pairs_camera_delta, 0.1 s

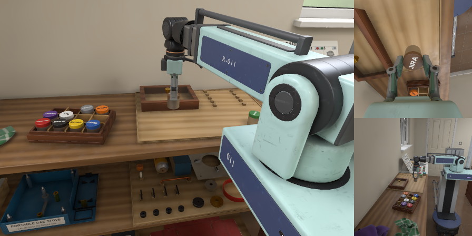R -11 -89 874, -4 87 49, -2 49 -87, 45. Base. Camera 487, 4 -87 -49

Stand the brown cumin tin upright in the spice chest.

position x=-65 y=-3 z=+0 rotation rx=-0.3 ry=+5.8 rz=+3.2 grip=-10 | base forward=+0 left=+0 turn_left=+0.0
